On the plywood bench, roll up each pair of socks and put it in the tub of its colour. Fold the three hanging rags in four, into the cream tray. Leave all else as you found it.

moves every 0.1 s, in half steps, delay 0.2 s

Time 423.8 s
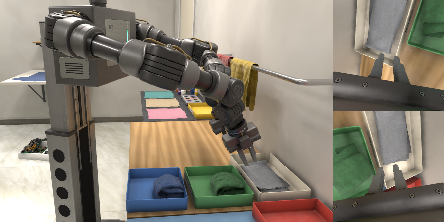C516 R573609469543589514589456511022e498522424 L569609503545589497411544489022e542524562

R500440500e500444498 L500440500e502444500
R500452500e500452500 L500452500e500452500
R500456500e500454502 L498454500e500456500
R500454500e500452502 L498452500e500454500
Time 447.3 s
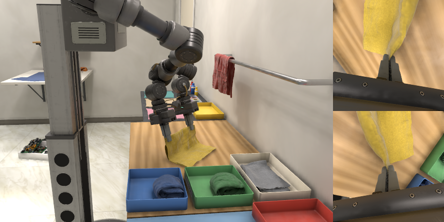C516 R502618530525595481576469443003e521517508 L530618567525595482424531557002e522513630

R481530514e477534506 L479530514e471538527
R480532516e474538503 L479532514e472538523
R481534514e472542499 L483534514
R481536512e470540499 L483536512498500498500
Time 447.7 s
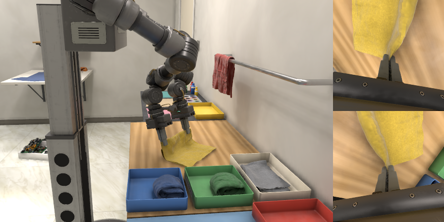C516 R498624532525595481576469442003e516524509 L526624570525595482424531558002e518519634

R483536510500500498500e468540501 L483534512
R481530512498500496500e463540504 L479530514498500498500e472528521
R478526516e465536511 L478526516498500498500e465532531
R478518516498500498500 L478520516496500496500
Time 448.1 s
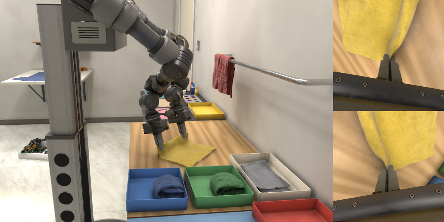C516 R494632535526595481575468443003e508534509 L522632572526595481425532557002e512526637

R483512514498500498500 L485512515
L489506509
L496502502
R500500498
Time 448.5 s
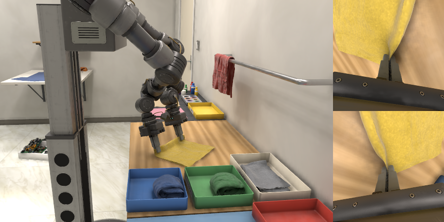C516 R491634538527594479575466443003e504537512 L519634575528594479425535557002e508529642

hold
hold
hold
R500500500500500500512 L500500500500500500512
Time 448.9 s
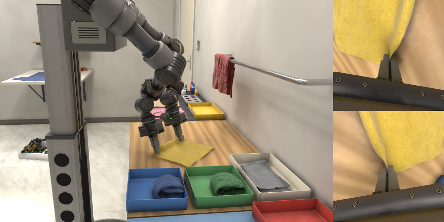C516 R491634538527594479575466443003e504537512 L519634575528594480425535557002e508529642

R500500500500500500525 L500498498500498502526
R500498500
R500496500500500500522 L500496498500500500513
R500494500 L500496500
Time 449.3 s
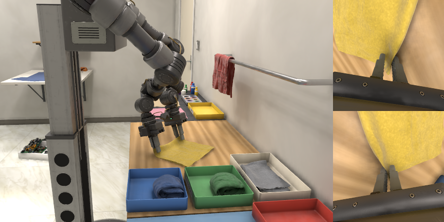C516 R491634538527594479575466443022e504537512 L519634575527594480424534556029e508529642

R500494500 L500492502500500500500
R502482498502498502500 L500482502502498504500
R504468498503494506503 L498468502505496507500
R507456495505490509500 L496458502507492509500
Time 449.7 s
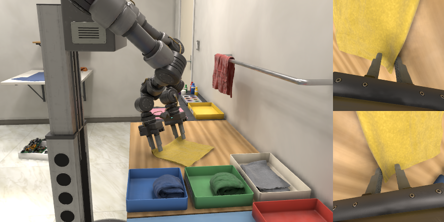C516 R491633538527594480575466443029e505537512 L518633575527594480424534556030e508528642

R509456493507488511500 L492454503507488511504
R515464491507482511500 L489464505505482511500
R521476488507478509505 L489476505505478511507
R527484487505474507500 L488484501503474510500
